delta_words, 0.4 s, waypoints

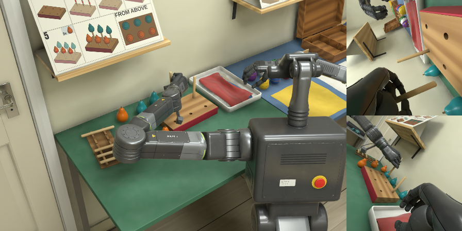R 332 956 1423, -49 87 4, -86 -50 8, 26, tips 15 26 125, 21 67 126, 4 68 125, -12 68 122, -27 69 109. L -11 934 1386, -49 33 80, -83 10 -55, 2, tips 17 -34 106, 19 -56 108, 6 -45 64, -10 -41 58, -22 -41 52. Base. Camera 1083, 0 62 78, 100 0 0

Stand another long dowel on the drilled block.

R right 0 open 1t500500500i500501500m500500500r500500500l500500500 L right 30 down 14 away 15 cw 6 tipleft 6 close 2t500497499i500504498m500500500r501500501l501500500 B500500500
